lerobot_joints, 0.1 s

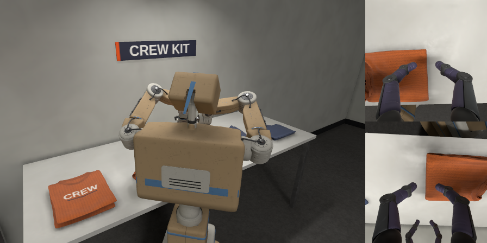R joints 116 -4 -97 105 -71 10 66, 331 10 961, 15 14 -98, -71 71 -1, 40, tips 0 -28 146, 0 28 147. L joints 122 0 -123 81 -69 25 -58, 468 149 961, 15 15 -98, 71 -71 0, 40, tips 0 28 146, 0 -28 147. Torso joints 465. Base. Camera -841 -136 1633, 91 19 -37, 20 -98 1
{"right_j1.pos": 116.3, "right_j2.pos": -3.7, "right_j3.pos": -96.9, "right_j4.pos": 104.7, "right_j5.pos": -70.5, "right_j6.pos": 10.2, "right_j7.pos": 66.1, "right_grip.pos": 31, "right_thumb_x.pos": 0.0, "right_thumb_y.pos": -28.3, "right_thumb_z.pos": 146.0, "right_index_x.pos": 0.0, "right_index_y.pos": 27.9, "right_index_z.pos": 146.6, "left_j1.pos": 122.0, "left_j2.pos": 0.1, "left_j3.pos": -123.3, "left_j4.pos": 80.9, "left_j5.pos": -69.4, "left_j6.pos": 24.7, "left_j7.pos": -58.3, "left_grip.pos": 31, "left_thumb_x.pos": 0.0, "left_thumb_y.pos": 28.2, "left_thumb_z.pos": 146.1, "left_index_x.pos": 0.0, "left_index_y.pos": -28.0, "left_index_z.pos": 146.5, "t1.pos": 465.1, "forward.pos": 0.0, "left.pos": 0.0, "turn_left.pos": 0.0}

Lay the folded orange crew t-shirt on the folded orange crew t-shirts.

{"right_j1.pos": 115.4, "right_j2.pos": -3.9, "right_j3.pos": -97.4, "right_j4.pos": 104.4, "right_j5.pos": -70.3, "right_j6.pos": 10.0, "right_j7.pos": 65.7, "right_grip.pos": 31, "right_thumb_x.pos": 0.0, "right_thumb_y.pos": -29.0, "right_thumb_z.pos": 146.1, "right_index_x.pos": 0.0, "right_index_y.pos": 28.5, "right_index_z.pos": 147.2, "left_j1.pos": 121.2, "left_j2.pos": 0.3, "left_j3.pos": -123.4, "left_j4.pos": 81.4, "left_j5.pos": -69.0, "left_j6.pos": 23.7, "left_j7.pos": -57.8, "left_grip.pos": 31, "left_thumb_x.pos": 0.0, "left_thumb_y.pos": 28.6, "left_thumb_z.pos": 146.0, "left_index_x.pos": 0.0, "left_index_y.pos": -28.1, "left_index_z.pos": 146.3, "t1.pos": 465.1, "forward.pos": 0.0, "left.pos": 0.0, "turn_left.pos": 0.0}
